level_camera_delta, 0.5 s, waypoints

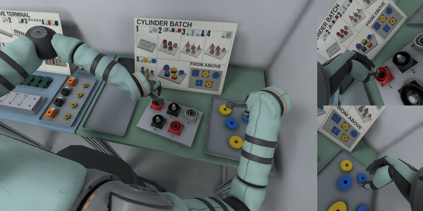R 270 540 321, 0 100 0, 47 0 88, 32, tips 13 17 105, 20 62 106, 6 62 105. L -55 574 423, 0 100 0, -33 0 -95, 12, tips 13 -27 104, 20 -53 105, 6 -52 105. Base. Camera 661, -7 83 55, 100 8 0

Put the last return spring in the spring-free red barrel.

R500500501500499500501t500500500i500500500m500500500 L500529500500500500488t501496499i500503499m500502500 B500500500
